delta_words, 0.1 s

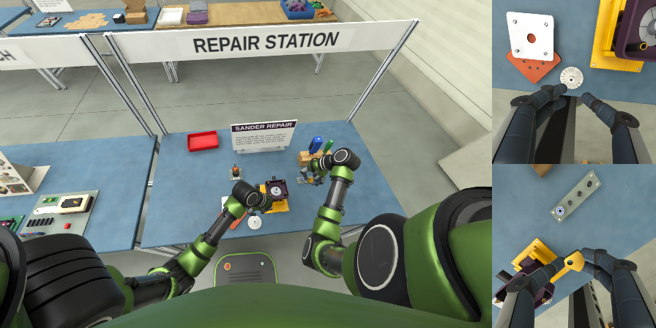R 317 770 388, 2 100 -1, 87 -3 -49, 21, tips 0 -21 145, 12 18 147, -12 18 146. L 57 798 240, -5 100 0, 99 5 10, 21, tips 0 20 146, 12 -19 147, -12 -19 147. Base. Head -4 58. Camera 944, 0 85 53, 100 0 0

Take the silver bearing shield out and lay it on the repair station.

R right 0 close 15t500517493i500485495m500487495 L right 29 up 23 away 34 tipaway 0t500500500i500499500m500500500 B500500500 E500500
